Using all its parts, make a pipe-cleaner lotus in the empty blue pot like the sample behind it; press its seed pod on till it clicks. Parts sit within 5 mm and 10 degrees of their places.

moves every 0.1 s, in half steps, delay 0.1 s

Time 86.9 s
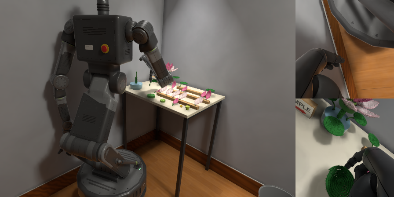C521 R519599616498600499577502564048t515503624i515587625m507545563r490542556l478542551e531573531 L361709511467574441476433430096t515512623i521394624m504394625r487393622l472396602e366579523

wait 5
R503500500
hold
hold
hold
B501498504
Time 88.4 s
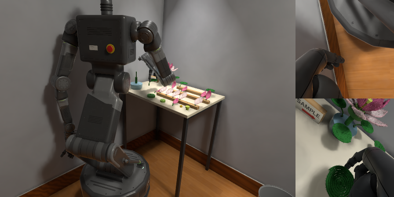C521 R518599622498600499570502571048t515503624i515587625m507545563r490542556l478542551e536573536 L370709502473574438483433428096t515512623i521394624m504394625r487393622l472396602e372579517

B512458573
B512458574
B512459571
B511464562
B509470553
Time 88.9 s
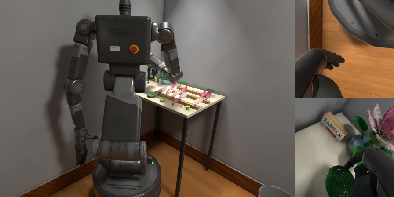C521 R512600638498600498550502586048t515503624i515587625m507545563r490542556l478542551e551573559 L400709485489574433502433426096t515512623i521394624m504394625r487393622l472396602e397579499

B506479537
B503488521
hold
hold
hold
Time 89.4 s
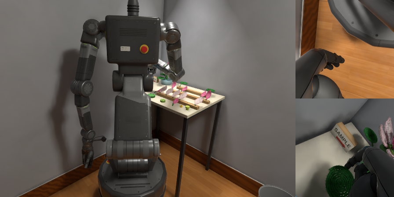C521 R509600643499600498542502591048t515503624i515587625m507545563r490542556l478542551e556573571 L411709480495574432509433426096t515512623i521394624m504394625r487393622l472396602e410579493

hold
hold
hold
hold
hold
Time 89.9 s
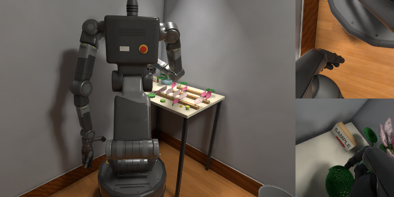C521 R509600643499600498542502591048t515503624i515587625m507545563r490542556l478542551e556573571 L411709480495574432509433426096t515512623i521394624m504394625r487393622l472396602e410579493

R481492508
R460482514500502500500
R439472520502502500500
R431470524502502498500
R435478521502502498500
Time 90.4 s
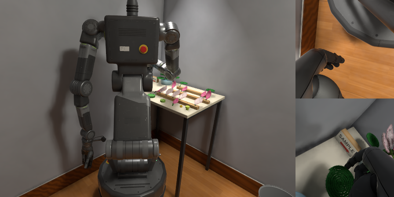C521 R500596646499600499543501590048t515503624i515587625m507545563r490542556l478542551e549572574 L411709480495574432509433426096t515512623i521394624m504394625r487393622l472396602e410579493

R447492519502502500500t501512501
R470512512
R487526507
R498522502
hold
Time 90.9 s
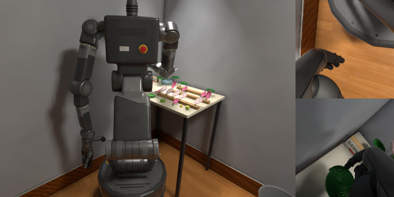C521 R491597649500600500544500590048t515503625i515587625m507545563r490542556l478542551e539571579 L411709480495574432508433426096t515512623i521394624m504394625r487393622l472396602e410579493

hold
hold
R498506502500502500500
R498512502
R498514502
R500512502
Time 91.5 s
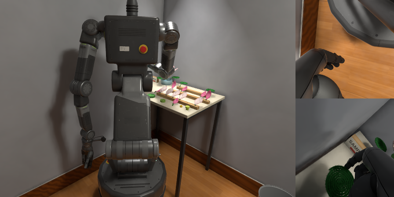C521 R490599649500600500545500589048t515503625i515587625m507545563r490542556l478542551e538571578 L411709480495574432508433426096t515512623i521394624m504394625r487393622l472396602e410579493

R500508502
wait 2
R500500502
hold
R500504502498500500500
R502508502
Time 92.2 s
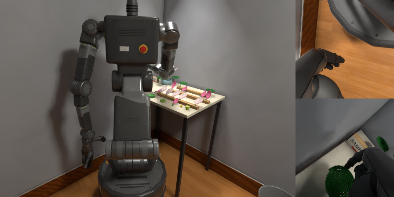C521 R490600649499600500545500589048t515503625i515587625m507545563r490542556l478542551e538572577 L411709480495574432508433426096t515512623i521394624m504394625r487393622l472396602e410579493

R503512504498500500500
R503514504496500501500
R501510504
hold
hold
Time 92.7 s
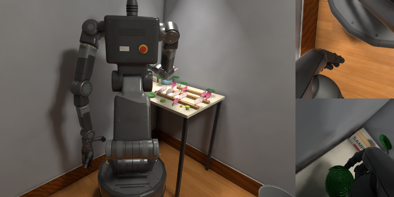C521 R490603649499600498545503589048t515503625i515587625m507545563r490542556l478542551e538572577 L411709480495574432508433426096t515512623i521394624m504394625r487393622l472396602e410579493

hold
Rt500506500i500494500
Rt500499500i500499500
Ri500501500
Rt500499500i500502500
Rt500499500i500502500
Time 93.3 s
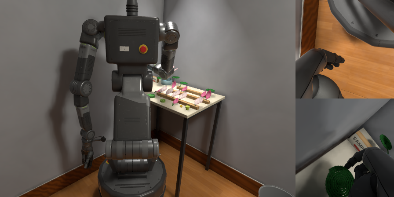C521 R490603649499600498545503589050t515501625i515588625m507545563r490542556l478542551e538572577 L411709480495574432508433426096t515512623i521394624m504394625r487393622l472396602e410579493

Rt500498500i500503500
Rt500497500
Rt500498500i500505500m500499503r500499502l500499502
Rm500499506r500499504
Rt500501500r500497505l501498505
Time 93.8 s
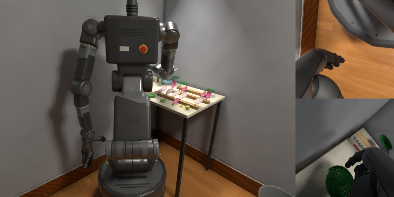C521 R490603649499600498545502589055t515498625i515593625m507544564r490542557l478542552e538572577 L411709480495574432508433426096t515512623i521394624m504394625r487393622l472396602e410579493

R502490502m500500506r500499506l500499503e505496507
R502472502m500500506r500500504e504492511
R510458498r500501503l501498503e508492511
R522456488500502500500r500500502e517496503
R544460477498504498500t500499500r500500502l501499503
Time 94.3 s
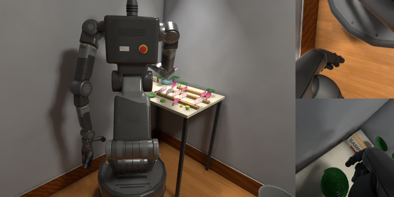C521 R491597648499600498545502589055t515499625i515595625m507544573r490541564l479539557e539571579 L411709480495574432508433426096t515512623i521394624m504394625r487393622l472396602e410579493

R569464466498504498500
R588470460498504498500r500500501
R600476460498506498500
R604482461495506497500
R606486461495508497500e580496462
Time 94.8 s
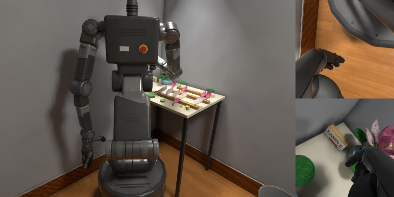C521 R511589639500600497549503587056t515498625i515595625m506544574r490540566l479539559e552572574 L411709480495574432509433426096t515512623i521394624m504394625r487393622l472396602e410579493

R603490463497508496500e580492460
R605492465497508496500
R605496463495508495500
R605498463495508495500
R607500465495508497500
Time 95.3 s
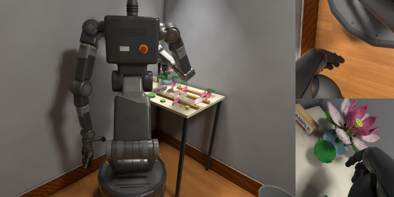C521 R538587629503600494555503584056t515498625i515595625m506544574r490540566l479539559e572570562 L411709480495574432509433426096t515512623i521394624m504394625r487393622l472396602e410579493

R605500465495508497500
R603500465497510496500e573464437
R603502465497510494500
R606502467497508496500
R605504465495508497500
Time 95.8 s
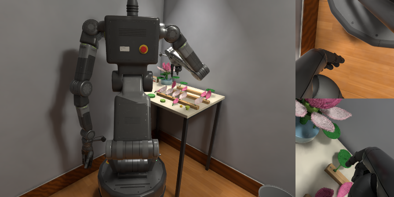C521 R564587619505599491561504579056t515498625i515595625m506544574r490540566l479539559e591563546 L411709480495574432509433426096t515512623i521394624m504394625r487393622l472396602e410579493

R605504465495508497500
R605506465495510495500
R605506465497508496500
R603508465497508496500
R603510465497508496500
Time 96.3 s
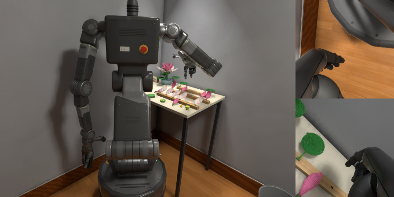C521 R591589610506599488566505575056t515498625i515595625m506544574r490540566l479539559e602552527 L411709480495574432509433426096t515512623i521394624m504394625r487393622l472396602e410579493

R603510465495508497500
R603512463495508497500
R603514463497506496500e496484450
R597518465497506496500
R587518467
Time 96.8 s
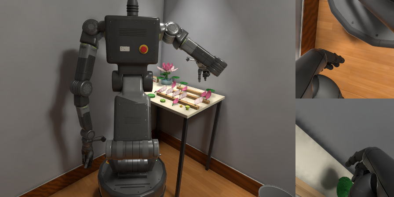C521 R618592600507599484571506570056t515498625i515595625m506544574r490540566l479539559e603547513 L411709480495574432509433426096t515512623i521394624m504394625r487393622l472396602e410579493

R566522473
R540526478500502498500
R520522486
R505512495
hold
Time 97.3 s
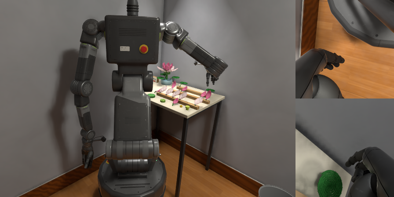C521 R631598594507598483572506569056t515498625i515595625m506544574r490540566l479539559e601546507 L411709480495574432509433426096t515512623i521394624m504394625r487393622l472396602e410579494

hold
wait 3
R494496503
hold
hold
hold
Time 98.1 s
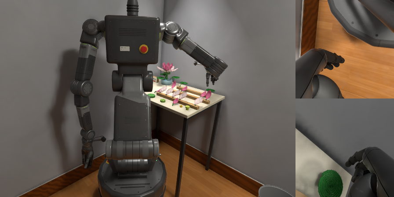C521 R630598594508598483572506569056t515498625i515595625m506544574r490540566l479539559e601547507 L411709480495574432509433426096t515512623i521394624m504394625r487393622l472396602e410579493

R500510500
R502524500
R502538498500498498500
R502542498e493508495
R502538498e495506495
R502528498
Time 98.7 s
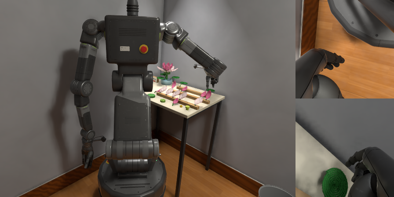C521 R631605593508598483572506569056t515498625i515595625m506544574r490540566l479539559e600548507 L411709480495574432509433426096t515512623i521394624m504394625r487393622l472396602e410579493

R500514500
R498504500
hold
hold
R498498502
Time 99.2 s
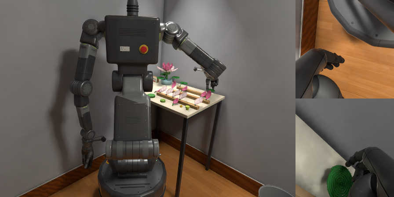C521 R631609593509598483572505570056t515498625i515595625m506544574r490540566l479539559e599549506 L411709480495574432509433426096t515512623i521394624m504394625r487393622l472396602e410579493

Rt500504500i500495500
hold
Ri500495500
Rt500503500i500495500
Rt500499500i500495500
Ri500495500
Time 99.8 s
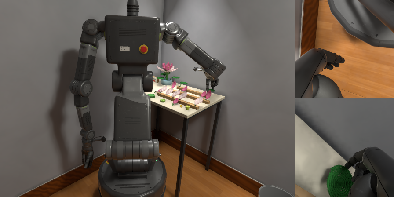C521 R631609593509598483572505569049t515502625i515589625m506544574r490540566l479539559e599549507 L411709480495574432509433426096t515512623i521394624m504394625r487393622l472396602e410579493

Rt500503500
Rt500510500i500493500m500500498r500500498l500501499
Rt500513500i501489500m500500497r500500497l501500497
Ri501488500m500500497
R498496502t500512500i501486500m500500497r500500497l501500497
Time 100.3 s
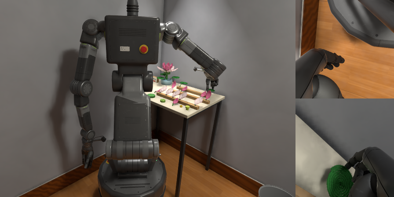C521 R631609593509598483572505569047t515503624i515587625m507544572r490540564l479539557e599549507 L411709480495574432509433426096t515512623i521394624m504394625r487393622l472396602e410579493

R498490502t501512500m500500497r500500497
R498482502m500500497l500500498
R498472500m500500497r500500497l500500498
R495462495
R489456484m500500497r500501497l500501498
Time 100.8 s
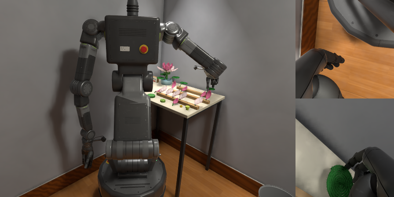C521 R631605593509598484572505569047t515503624i515586625m507544567r490540560l479539554e600549506 L411709480495574432509433426096t515512623i521394624m504394625r487393622l472396602e410579493

R467452478500496500500
R439450479500488500500
R414452488500478500500m500501498r499501498l500501499e493484465
R402458499500470500500e499482474
R404466511498466500500
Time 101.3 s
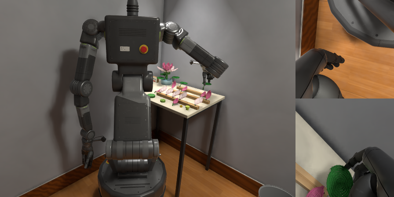C521 R619594588511598485564505577047t515503624i515586625m507544564r490541557l479541552e598546499 L411709480495574432509433426096t515512623i521394624m504394625r487393622l472396602e410579493

R418470528500464500500
R432474546500462500500m500500499r500502499l500501499
R438476559500462500500
R437478565500460500500
R433480564500460500500e534472559
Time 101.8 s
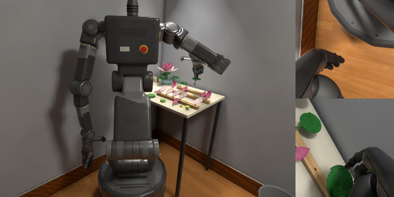C521 R600587598515598489537504593048t515503624i515586625m507545563r490543556l478542551e603542503 L411709480495574432509433426096t515512623i521394624m504394625r487393622l472396602e410579493

R427482563500460500500e535468562
R420484561502460502500e530466570
R414488558502460502500
R405488555502460502500
R400488550500462502500
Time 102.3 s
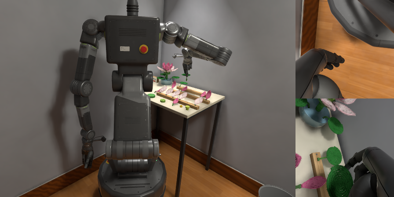C521 R581583613518598496502504600048t515503624i515586625m507545562r490543556l478542551e611534521 L411709480495574432509433426096t515512623i521394624m504394625r487393622l472396602e410579493

R405490543500464502500e503492577
R403490537500464502500e484540562
R396492533502464502500
R385492529502462502500
R384492523502462502500
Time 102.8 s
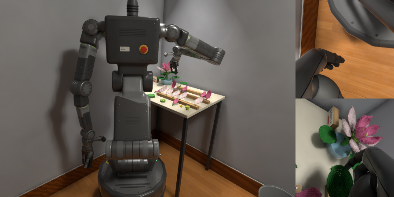C521 R557581623519598502471503596048t515503624i515586625m507545562r490543556l478542551e610536541 L411709480495574432509433426096t515512623i521394624m504394625r487393622l472396602e410579493

R385494517500462502500
R385496508500462502500
R384496500500460502500
R388496491500460502500
R391496485500460502500
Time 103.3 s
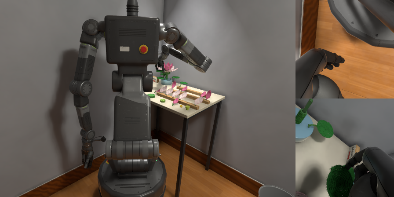C521 R528580625516598509441503580048t515503624i515586625m507545562r490543556l478542551e597552557 L411709480495574432509433426096t515512623i521394624m504394625r487393622l472396602e410579493

R394498478500460502500
R399500473500460502500
R406500468500460502500
R411502464500460502500
R417504461500460502500
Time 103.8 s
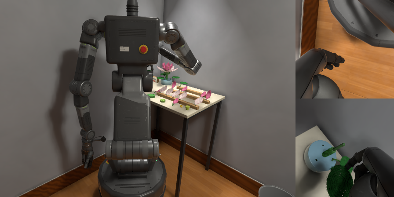C521 R502580618511598514417502555048t515503624i515586625m507545562r490543556l478542551e584559568 L411709480495574432509433426096t515512623i521394624m504394625r487393622l472396602e410579493

R416506468500460502500
R415510484500460502500
R412514507500462502500
R405518525498462502500
R401522538498462502500
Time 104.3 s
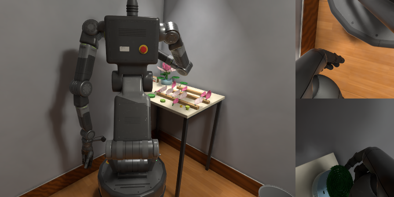C521 R480583614505598518403501524048t515503624i515586625m507545562r490543556l478542551e571563576 L411709480495574432509433426096t515512623i521394624m504394625r487393622l472396602e410579493

R403530544500464502500t499513500
R415538545500470502500
R435546543500474502500
R457546539500482502500
R481544526500490502500
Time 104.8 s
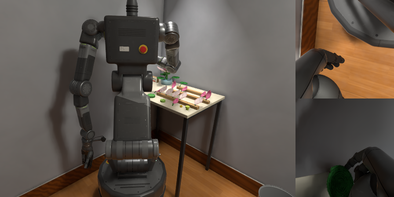C521 R459592625500598518400501496048t514503624i515586625m507545562r490543556l478542551e552562587 L411709480495574432508433426096t515512623i521394624m504394625r487393622l472396602e410579493

R494534513500496502500
R501522506t502513500
hold
hold
hold
